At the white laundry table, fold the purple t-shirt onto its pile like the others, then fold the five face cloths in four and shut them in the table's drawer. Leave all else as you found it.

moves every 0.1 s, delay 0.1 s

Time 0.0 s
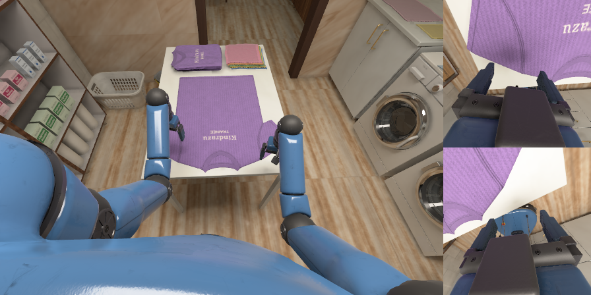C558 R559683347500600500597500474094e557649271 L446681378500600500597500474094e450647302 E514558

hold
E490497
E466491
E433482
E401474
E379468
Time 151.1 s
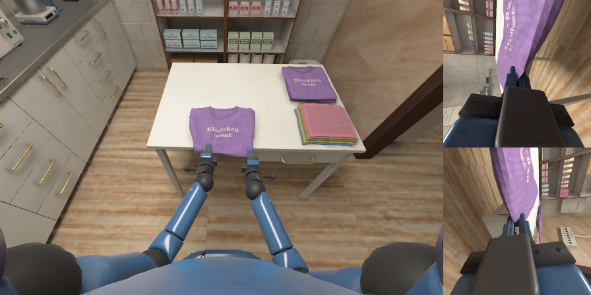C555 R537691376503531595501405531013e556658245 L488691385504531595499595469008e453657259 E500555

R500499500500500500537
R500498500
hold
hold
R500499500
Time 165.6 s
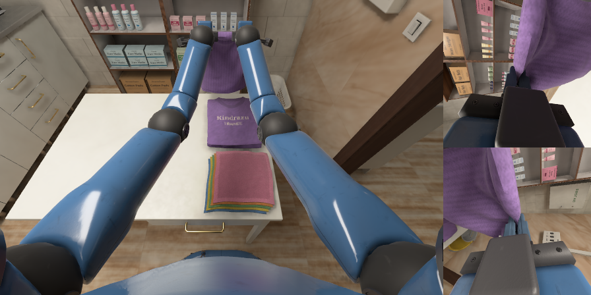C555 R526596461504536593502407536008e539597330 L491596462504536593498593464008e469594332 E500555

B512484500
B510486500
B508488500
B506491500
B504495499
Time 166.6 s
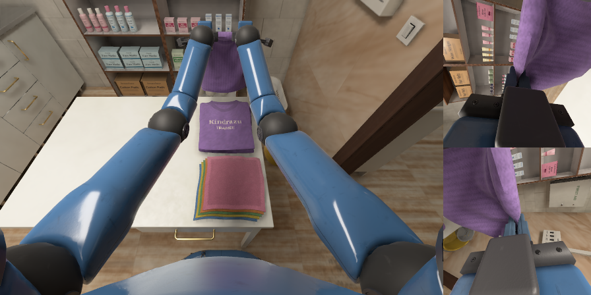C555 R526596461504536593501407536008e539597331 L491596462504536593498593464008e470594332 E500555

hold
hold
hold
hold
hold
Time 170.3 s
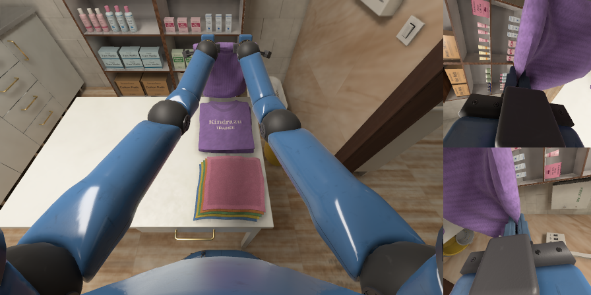C555 R528610465501535594501406535008e541597331 L492610465501535594500594465008e470591333 E500555

R499508492499499500500 L500507492499500500500
R500509492498499500500 L500509491498500500500
R501509491 L500510491
R500510490499500500500 L500511490499500500500
R500513489499500500500 L500512489499500500500
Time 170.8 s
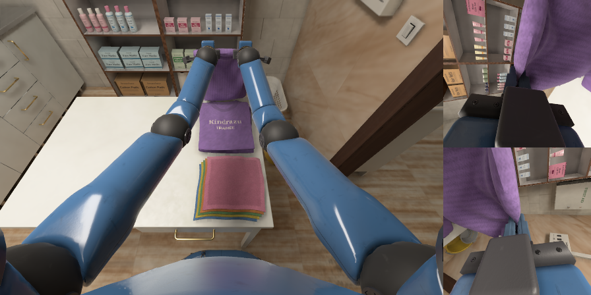C555 R528615461501538593501407538008e541606328 L492615461501538593500593462008e470601329 E500555

R500513487498500499500 L500513486498500501500
R500514484 L500515484
R500516482498501500500 L500516482498500500500
R501517481 L500517481
R501517480498500500500 L500518480498500500500
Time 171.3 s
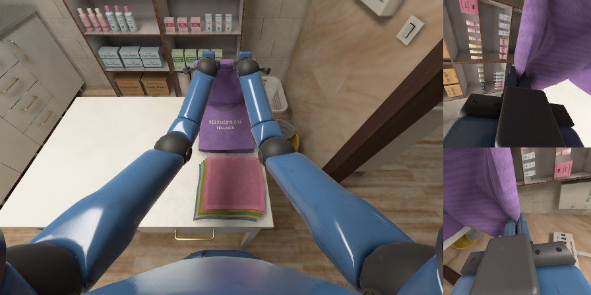C555 R527623452501541591501409540008e541617321 L492623453501541591499591459008e469614322 E500555

R501519478 L501519478498500500500
R500519477498500500500 L501518477498500500500
R500520477498500500500 L500519477498500500500
R500519477498500500500 L500519477498500500500
R500519476498500500500 L500520476498500500500
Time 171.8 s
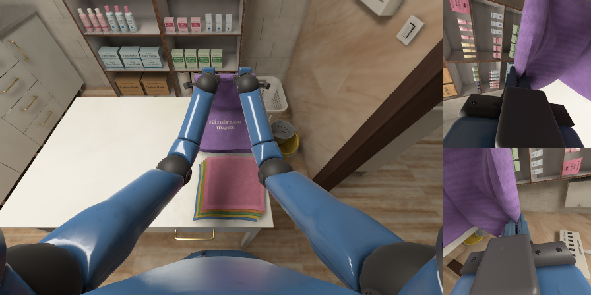C555 R528634440501544590501410544008e542630311 L492634441501544590499590456008e468628313 E500555

R500519476498500500500 L501519477
R501519477498500500500 L501519477498500500500
R501518478 L500518478
R500518479499500500500 L500518479
R500518480 L501518479499500500500
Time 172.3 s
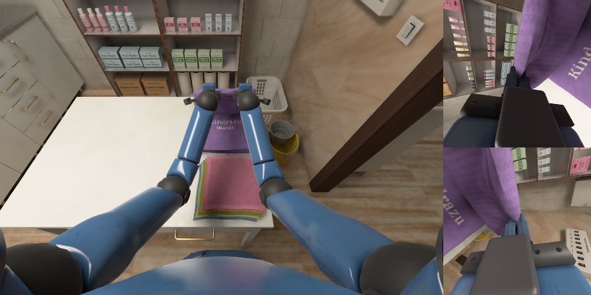C555 R528645428501546589501411546008e544640299 L492644428501546589499589454008e466638302 E500555

R501517480499500500500 L500518479
R501518479498500500500 L500518479499500500500
R500519478 L501519479
R500519478 L501519478499500500500
R501519478 L500519477
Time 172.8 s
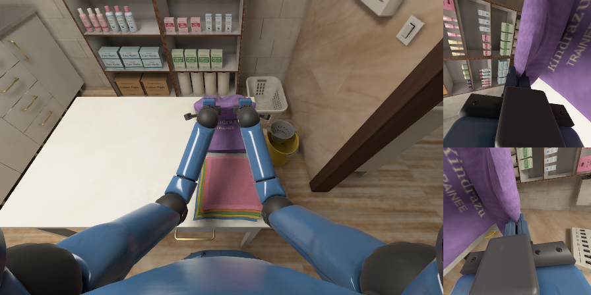C555 R528655416501548588501412548008e545647288 L492655417501548588500588452008e464646291 E500555

R500519478499500500500 L500519478499500501500
R500519478 L500519478
R501519478499500500500 L500519478499500500500
R501518479 L500518479
R500517480 L501516481499500500500
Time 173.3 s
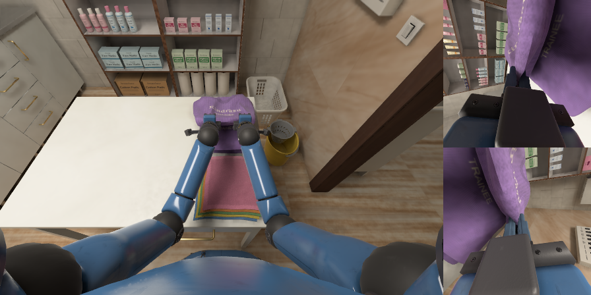C555 R528666404501549587501413549008e548653276 L492666404501549587499587451008e461651279 E500555

R500515481499500499500 L501515481
R500514483 L500514483
R500512484499500500500 L500513484
R500510486 L500510486499500500500
R501509488 L501508488
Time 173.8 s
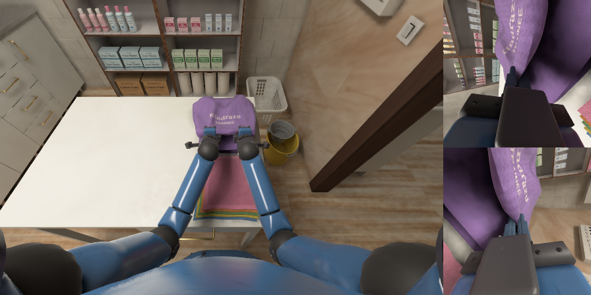C555 R528673395501550587501413550008e549655267 L492673395501550587499587450008e458654271 E500555

R501507489 L500507489
R501505490 L500505490
R500504491 L501505491
R500505491 L501504492
R500504492 L500504492
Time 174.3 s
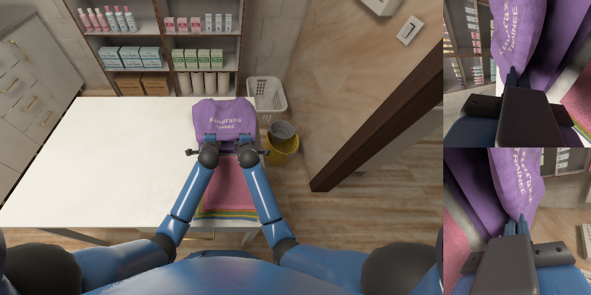C555 R528677389501550587501413550008e551656262 L492677390501550586499586450008e457655267 E500555

R500503494 L500503493
R500502495 L500502495
R500501497 L500501497
hold
hold
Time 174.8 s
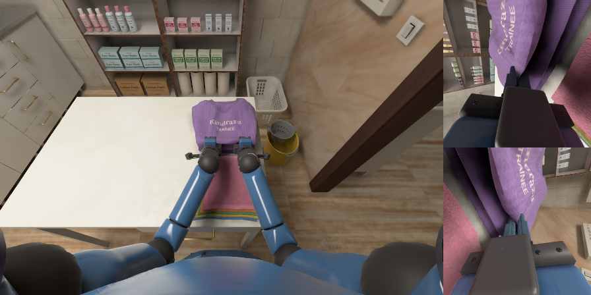C555 R528678387501550587501413550008e551657260 L492678387501550586499586450008e456656265 E500555

hold
hold
R500500499
hold
L499500500
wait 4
R500500500500500500510 L500500499500500500505
hold
R500500500500500500520 L500500499500500500520
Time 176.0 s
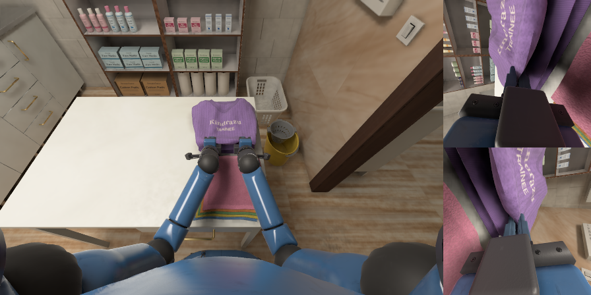C555 R528679386501550587501413550008e551657260 L492679387501550587499587450008e456656265 E500555

hold
R500500499
hold
R500500499500500500510 L500500500500500500510
hold
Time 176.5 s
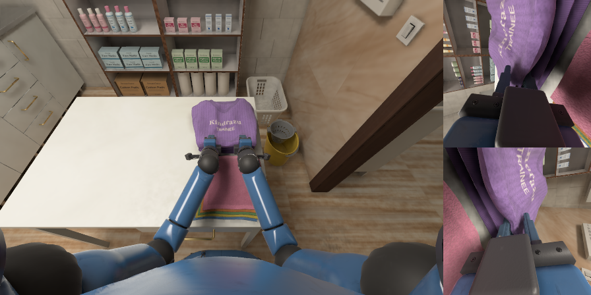C555 R528679386501550587501413550035e551657260 L492679387501550587499587450035e456656265 E500555

L500501499
hold
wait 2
R500500499 L500500499
R500500498 L500500498
R500500496 L500499497
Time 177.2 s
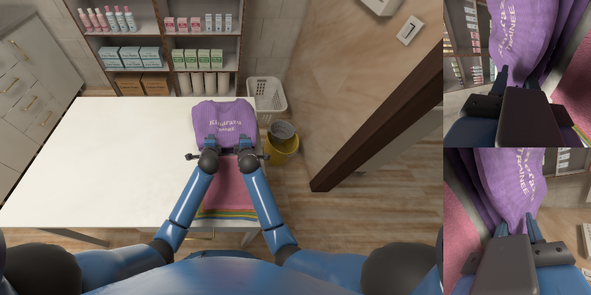C555 R528679386501550587501413550038e551657259 L492679386501550587499587450038e456656264 E500555

R500499494 L500499494
R500498491 L500498491
R500497487 L500497487
R500496484 L501496484
R500495483 L501496482
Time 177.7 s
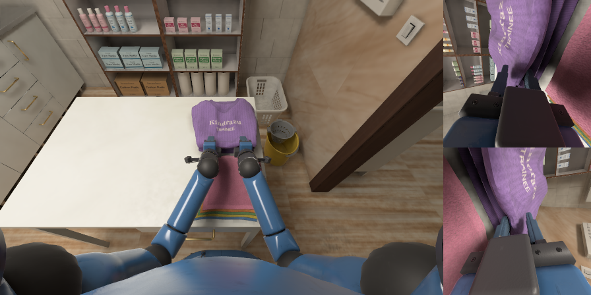C555 R528678380501550587501413550038e553658254 L492678380501550586499586450038e454657260 E500555

R499495482 L500495483
R499495483 L499495484
R500495486 L500494486
R501495489 L500495488
R502494491 L498495491
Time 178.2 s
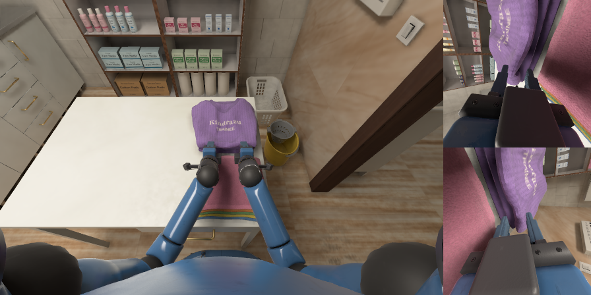C555 R528675372501550587501413550038e555658247 L492675372501550587499587450038e451658253 E500555

R505494494 L495494494
R510493496499500500496 L490493496499500500496
R516492497 L483492497
R522491497498500500493 L477491497498500500493
R527491496498500500500 L473490496498500500500
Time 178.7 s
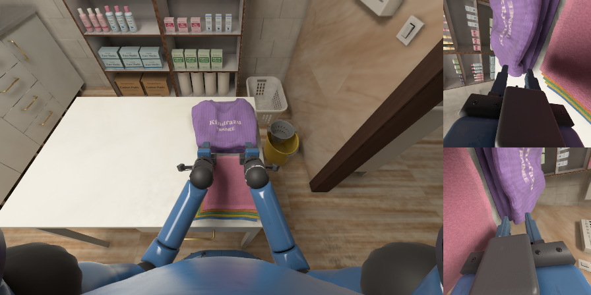C555 R535671369501552586501414552031e556658244 L484671370501552585499585448032e449658250 E500555

R529490497498500500496 L470490497498499500495
R531490497498500500500 L468491497498499500500
R531490498498500500496 L468491497498500500497
R530491498497501500500 L469491498498500500500
R527492499 L472492498498500500497
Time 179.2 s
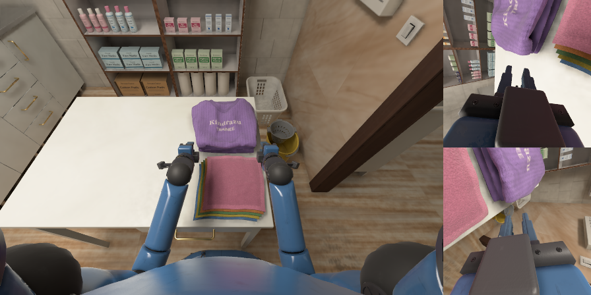C555 R551666367501556583501417556023e556658243 L467666368501555583499583445024e447658246 E500555

R524493499499500499500 L476493499498500500500
R519495499499500499497 L481494499
R513496499499500500500 L487496499499499501500
R507497500 L492498499
L497499500500500500500
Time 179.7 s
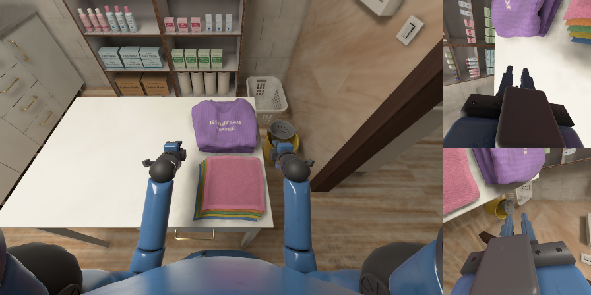C555 R560663367500557582501418557020e555658244 L458663368501557582499582443021e447658246 E500555

R501500500
L500500500
hold
R500500501 L500499502
R500499505499500500500 L499499505
R500498511499499500497 L499499511499501500497
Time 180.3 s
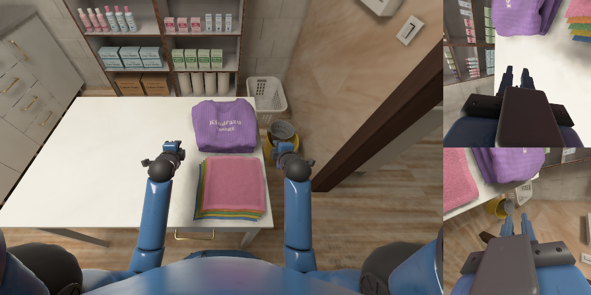C555 R560663367501557582501418557020e555658245 L458663369501557582499582443021e447658247 E500555

R500498517500498500500 L499498517499502500500
R500498524500497500500 L498497524499503500500
R500496529499497500500 L497496529499504500500
R501495533499496500496 L498496533499504500495
R501495536499495500500 L497495537500504500500
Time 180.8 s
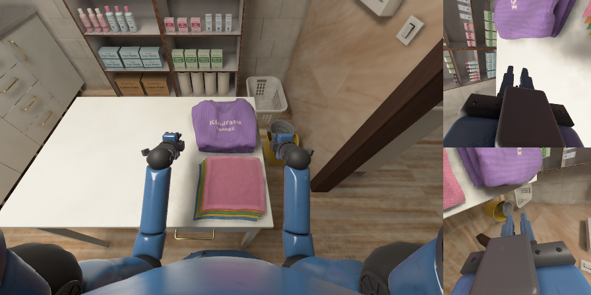C555 R561662380497558581498419558013e557657260 L457662381505559581496581442013e449657261 E500555

R501495539499495500497 L497495539500505500497
R501495541499495500500 L497495541499505500500
R500495542499495500500 L497495542499505500500
R500494542499495500500 L496494542499505500500
R501494541499496500497 L496494541499505500500
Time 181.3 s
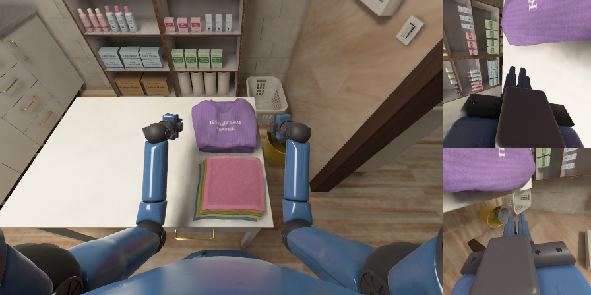C555 R561659402489560579492420559010e560650283 L456659403513560579491580441010e448650284 E500555

R501494539500496500500 L497494539499504500500
R500495537500495499500 L497495536499504500497
R501495534499496499500 L497495534499504500500
R501495529499497500495 L498496530500504501491
R501496524500497500500 L498496524500503501500
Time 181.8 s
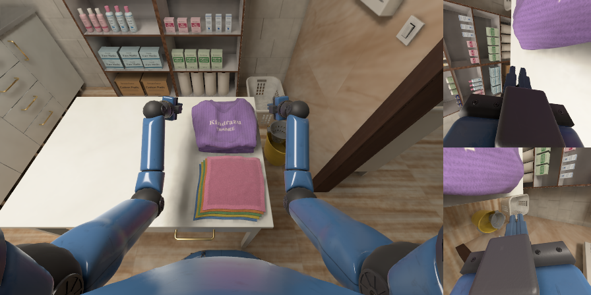C555 R562657423483561577487421560000e563639302 L454657424519561577485579440006e446639303 E500555

R500497518500498500500 L498497518500502500500
R500498512500499500500 L499497512500501500500
R500498507500499500500 L500498506
hold
hold
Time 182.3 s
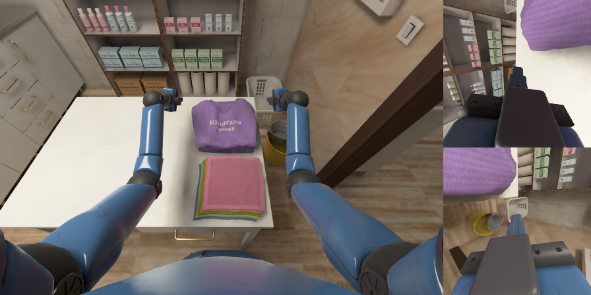C555 R562656431480562576485421560000e564634308 L454655432521562576483579441000e445634309 E500555

R500500499
hold
R500502500 L499502500
R500507500e500508500 L499508500e500508500
R500515499e500517500 L500516500e500517500
R500522500e500522500 L500522500e500522500
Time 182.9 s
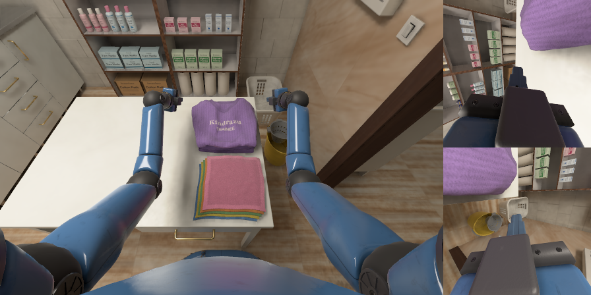C555 R562656431480561576485421560000e564635308 L454656432521562576483579441000e445636309 E500555

R500526500e500522499 L500526500e500522499
R500524500e500521499 L500524500e500521499
R500521500e500520500 L500520499e500520500
R500519500e500520500 L500518499e500520500
R500519499e500520500 L500519499e500520500
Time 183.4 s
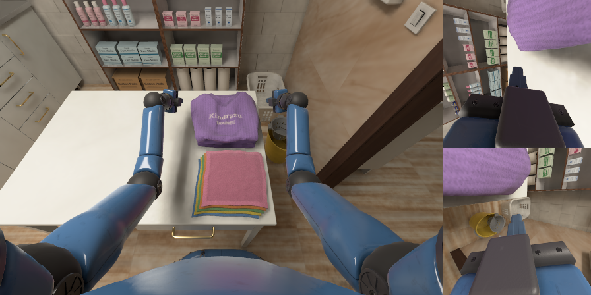C555 R562658431480561576485421560000e563635307 L454657432521562576483579441000e445636308 E500555

R500518499e500520500 L500518500e500519500
R500513500e500519501 L500514500e500518501
R500506500e500512501 Le500512501
hold
hold
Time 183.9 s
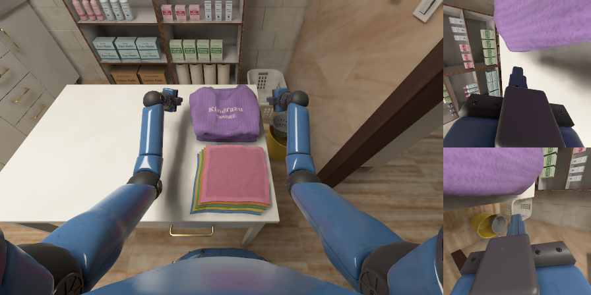C555 R562656430480562576485421560000e564634307 L454655432521562576483579441000e445634309 E500555

hold
hold
R500502504 L500503504
R499504508 L501504508
R498506513 L501506513
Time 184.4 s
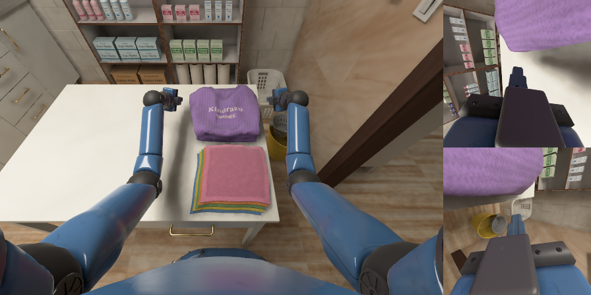C555 R562656432480561576485421560000e564633309 L454656433521562576483579441000e445633310 E500555

R498509517 L501509517
R498510521 L501511521
R497511522 L501511523
R496511522 L502510521
R496510519 L502509518
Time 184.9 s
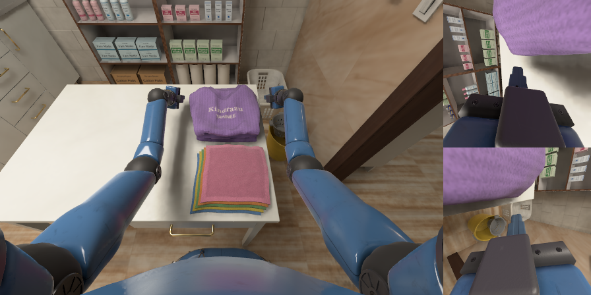C555 R561662442480561576485421560000e564621319 L455662444521562576483579441000e445622320 E500555

R496506514 L502507514
R495504509 L503504509
R495501504 L504501504
R495499500 L506499501
R493499499 L509498500
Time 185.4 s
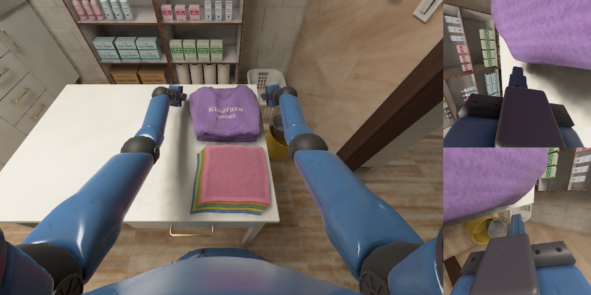C555 R559664448480561576485421560000e563612325 L456665449521562576483579441000e446613326 E500555

R492499499 L512498499
R491498500 L513498499
R491498500 L514498500
R491497500 L514498500
R492497499 L512497500
